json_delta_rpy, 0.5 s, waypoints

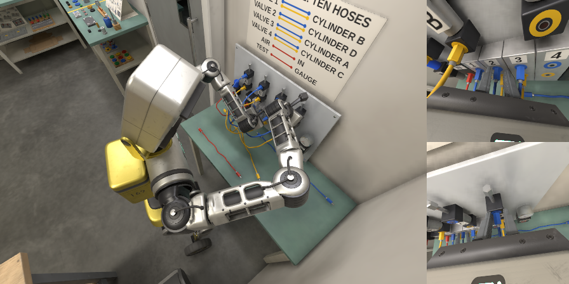R 606 20 309, 72 19 -67, 24 -97 -1, 24. L 556 199 147, 67 53 -52, 20 -80 -56, 25. Base. Camera 110 -379 986, 16 51 -84, 93 -37 -5

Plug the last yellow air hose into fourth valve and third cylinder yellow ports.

{"right": {"position": {"x": -36.2, "y": -8.4, "z": 15.8}, "rotation": {"roll": 0.0, "pitch": 0.0, "yaw": -0.1}}, "left": {"position": {"x": -32.5, "y": -16.6, "z": 17.6}, "rotation": {"roll": 0.0, "pitch": 0.0, "yaw": -0.1}}, "base": {"forward": -0.2, "left": 0.1, "turn_left": 0.0}}
